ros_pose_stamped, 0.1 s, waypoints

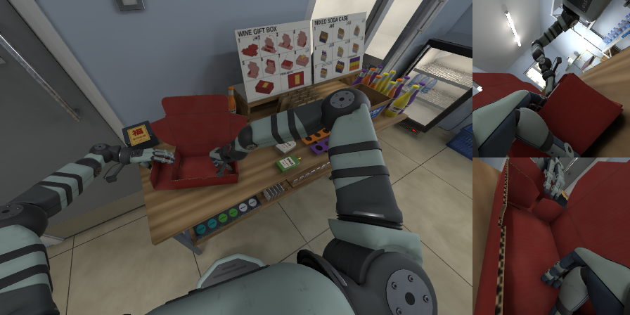R 522 -53 813, 3 2 -100, 85 52 3, 49, tips -10 -21 93, 16 39 104, 4 42 104, -10 46 102. L 552 155 853, -8 -56 -82, 14 81 -57, 81, tips 13 14 102, 18 -88 105, 4 -90 105, -11 -90 102. Base. Camera 124 -18 1367, 59 -18 -79, -28 -96 0
right_pose: {position: {x: 0.5219, y: -0.0526, z: 0.8131}, orientation: {x: 0.491, y: 0.871, z: 0.015, w: 0.006}}
right_gripper: {position: 0.0487}
right_thumb: {thumb_x: -0.0096, thumb_y: -0.0211, thumb_z: 0.0934}
right_index: {index_x: 0.0158, index_y: 0.0387, index_z: 0.1041}
right_middle: {middle_x: 0.0041, middle_y: 0.0416, middle_z: 0.1037}
right_ring: {ring_x: -0.0104, ring_y: 0.0462, ring_z: 0.1022}
left_pose: {position: {x: 0.5518, y: 0.1547, z: 0.8526}, orientation: {x: -0.078, y: -0.952, z: 0.296, w: 0.018}}
left_gripper: {position: 0.0806}
left_thumb: {thumb_x: 0.0126, thumb_y: 0.0139, thumb_z: 0.1020}
left_index: {index_x: 0.0177, index_y: -0.0877, index_z: 0.1047}
left_middle: {middle_x: 0.0036, middle_y: -0.0900, middle_z: 0.1055}
left_ring: {ring_x: -0.0106, ring_y: -0.0903, ring_z: 0.1020}
base: {forward: 0.0000, left: 0.0000, turn_left: 0.000}

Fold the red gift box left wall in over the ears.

right_pose: {position: {x: 0.5192, y: -0.0572, z: 0.7996}, orientation: {x: 0.490, y: 0.872, z: 0.004, w: 0.003}}
right_gripper: {position: 0.0536}
right_thumb: {thumb_x: -0.0092, thumb_y: -0.0223, thumb_z: 0.0926}
right_index: {index_x: 0.0208, index_y: 0.0467, index_z: 0.1062}
right_middle: {middle_x: 0.0042, middle_y: 0.0456, middle_z: 0.1061}
right_ring: {ring_x: -0.0105, ring_y: 0.0470, ring_z: 0.1022}
left_pose: {position: {x: 0.5510, y: 0.1444, z: 0.8786}, orientation: {x: -0.078, y: -0.949, z: 0.304, w: 0.020}}
left_gripper: {position: 0.0744}
left_thumb: {thumb_x: 0.0127, thumb_y: 0.0026, thumb_z: 0.1059}
left_index: {index_x: 0.0175, index_y: -0.0899, index_z: 0.1039}
left_middle: {middle_x: 0.0036, middle_y: -0.0901, middle_z: 0.1054}
left_ring: {ring_x: -0.0105, ring_y: -0.0904, ring_z: 0.1019}
base: {forward: 0.0002, left: -0.0002, turn_left: -0.001}
